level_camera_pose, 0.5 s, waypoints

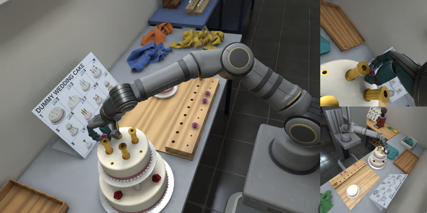R -260 623 497, -4 100 2, -97 -4 23, 24, tips 13 19 104, 20 54 105, 5 56 106. Base. Camera 902, -8 71 70, 99 11 0
R435656374496600502403496523024t500500500i500500500m500500500 B500500500

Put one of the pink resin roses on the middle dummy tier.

R435657374496600502403496523029t500497500i500503501m500503500
